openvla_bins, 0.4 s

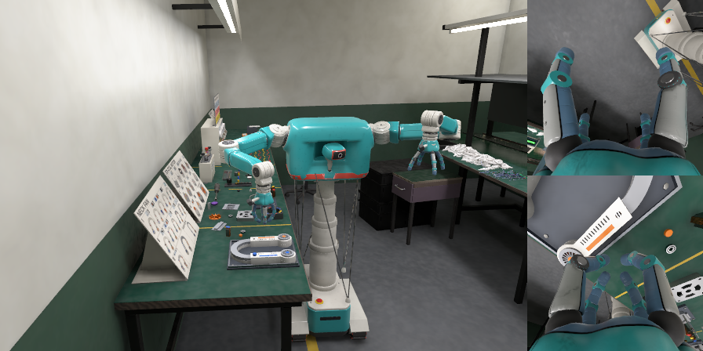R 2 184 1487, 2 96 30, -12 -29 95, 25, tips 0 -19 123, 20 0 123, 0 19 123, -19 0 123. L 711 -34 1561, 2 95 30, -100 3 -2, 126, tips 0 73 123, 73 0 123, 0 -73 123, -73 0 123. Base. Camera 1516, -2 -96 -30

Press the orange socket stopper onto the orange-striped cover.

77 122 152 126 75 110 52 128 128 128 128 128 128 128 128 128 128 128 128 128 128 128 128 128 128 255 128 128 128 128 128 128 128 128 128 128 128 128 128 128 128
